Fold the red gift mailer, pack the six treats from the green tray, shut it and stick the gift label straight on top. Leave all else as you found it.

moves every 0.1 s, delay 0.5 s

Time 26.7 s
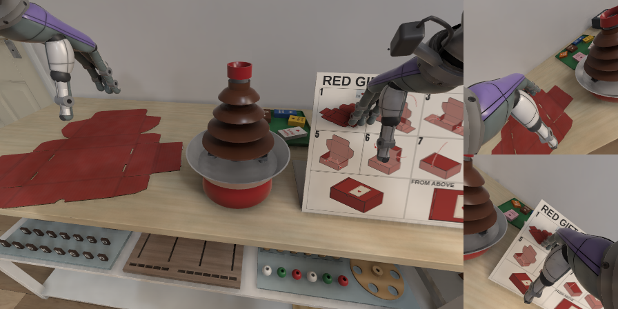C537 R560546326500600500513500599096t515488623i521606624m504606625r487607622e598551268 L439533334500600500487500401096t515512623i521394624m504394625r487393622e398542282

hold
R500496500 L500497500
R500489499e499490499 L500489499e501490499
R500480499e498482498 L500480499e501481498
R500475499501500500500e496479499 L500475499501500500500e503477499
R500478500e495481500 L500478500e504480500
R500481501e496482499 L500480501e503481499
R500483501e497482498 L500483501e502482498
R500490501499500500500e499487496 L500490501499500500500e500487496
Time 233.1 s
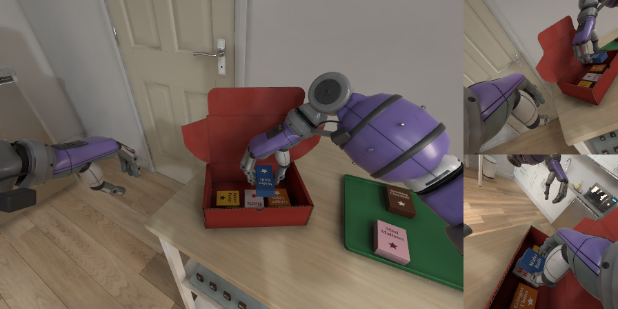C537 R518582335500600499400500505035t515520624i521570625m504569626r488569622e582555279 L447571323518595525462531413027t515474625i521433625m504433625r488432621e383569242

R498521504
R498532504
R499535502
R500531501
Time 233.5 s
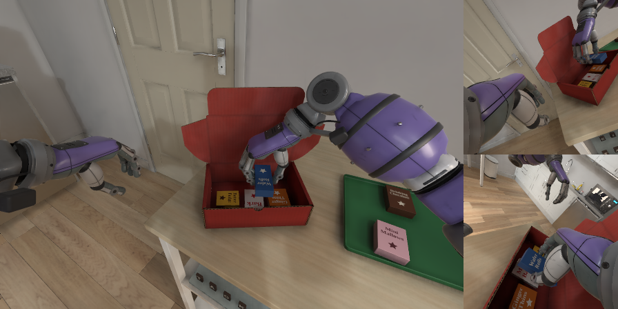C537 R517582335500600500400500504035t515520624i521570625m504569626r488569622e581555280 L447571323519595525462531413027t515474625i521433625m504433625r488432621e383569242

R500522500
R500514500
hold
hold
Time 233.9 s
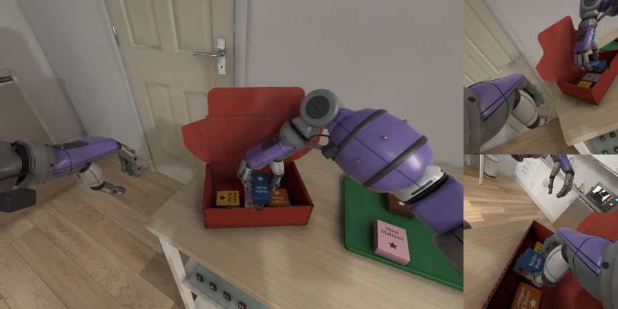C537 R517591336500600500400500504035t515520624i521570625m504569626r488569622e580558279 L447571323519595525462531413027t515474625i521433625m504433625r488432621e383569242

hold
R500500500t499508499i500497499m501497499r500499500
R500501500t499500500i500499500m500499500r500499500
R500500500t500499500i500501500m500501500r500501500
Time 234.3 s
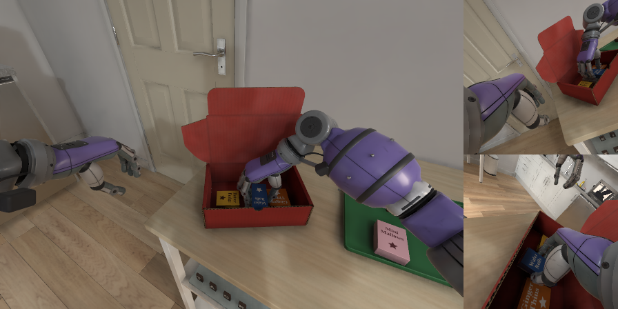C537 R517600336500600500400500504035t515520624i521570625m504569626r488569622e579563277 L447571323519595525462531413027t515474625i521433625m504433625r488432621e383569242

R500498500t500499500i500502500m499502500r500502500
R500493500t500499500i500503500m500503500r500503500
R500487499t500498500i500503500m500503500r500503500
R500477498t500493500i500509500m500510500r500511500
R500467497t500489500i500513500m500514500r500514500e504483505
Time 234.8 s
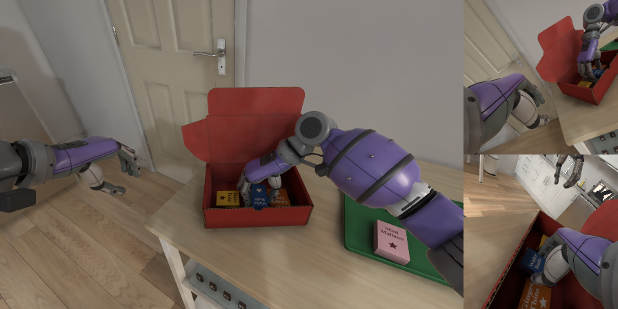C537 R517600336500600500400500504037t515518625i521570625m504570626r488569622e579563277 L447571323519595525462531413027t515474625i521433625m504433625r488432621e383569242

R501462497t500487500i500515500m500516500r500515500e504480506
R504464496t500492500r500510499e505483504
R519481491499503500500e518493493
R537497486499507500500i500502500
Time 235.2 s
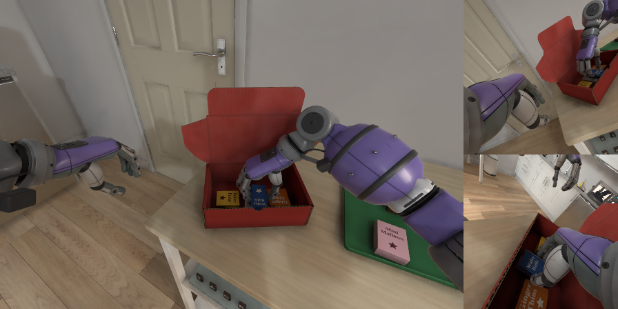C537 R517597336500600500400500504041t515516625i521573625m504572626r488572622e579562278 L447571323519595525462531413027t515474625i521433625m504433625r488432621e383569242

R547504483500509500500r500501500
R546505483500509500500
R545505483499509500500
R545505484499509500500
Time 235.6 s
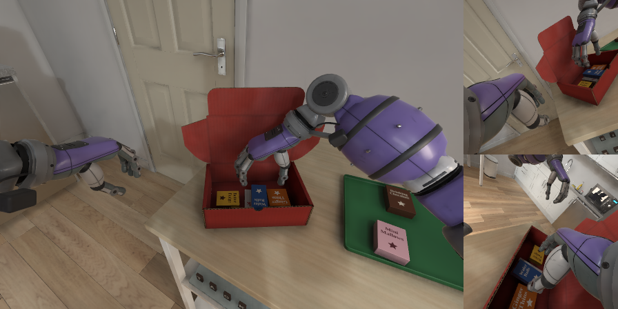C537 R518581334500600501400500504072t515503625i521589625m504590626r488590622e581555279 L447571323519595525462531413027t515474625i521433625m504433625r488432621e383569242

R546505484500509500500
R546504484500509500500
R547504483499509500500
R546505483499509500500e524490462
